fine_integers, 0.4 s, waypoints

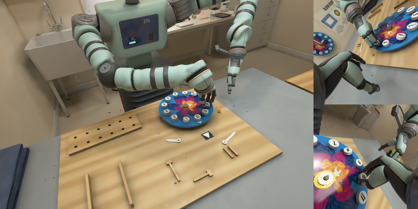R 500 110 53, 0 0 -100, -35 94 0, 16, tips 12 25 104, 18 53 105, 3 54 105. L 480 237 79, 0 0 -100, -77 64 0, 48, tips 13 2 103, 12 -80 105, 5 -37 62. Base. Camera 915 -239 480, -74 25 -62, 40 91 -10
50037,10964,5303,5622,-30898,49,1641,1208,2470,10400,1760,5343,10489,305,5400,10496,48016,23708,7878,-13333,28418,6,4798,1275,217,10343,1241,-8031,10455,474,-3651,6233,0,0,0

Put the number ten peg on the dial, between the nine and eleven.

50077,10960,6178,5499,-30884,-26,2105,1184,2150,10419,1776,5611,10488,287,5666,10508,48027,23656,8689,-13333,28416,15,4779,1296,219,10383,1286,-8042,10461,472,-3650,6223,-7,0,0
